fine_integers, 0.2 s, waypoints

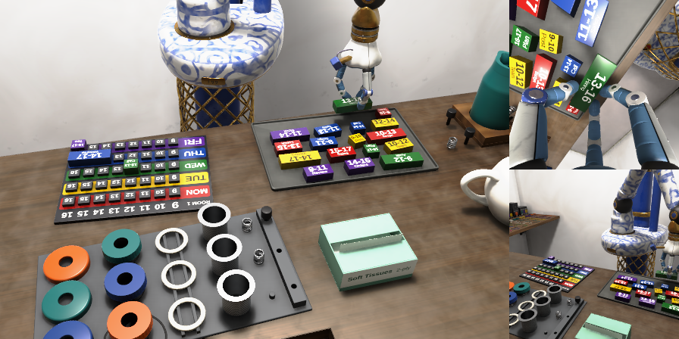R 272 388 65, 8 2 -100, -97 -23 -9, 28, tips 0 -34 146, 15 8 146, -12 8 145. Base. Camera 1272 171 706, -75 -2 -66, -4 100 1
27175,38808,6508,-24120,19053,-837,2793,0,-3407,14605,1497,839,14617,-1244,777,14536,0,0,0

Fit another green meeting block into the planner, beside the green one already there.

29157,36937,8283,-22950,20518,-1033,1196,0,-2869,14470,1580,683,14610,-1181,372,14413,34,29,0
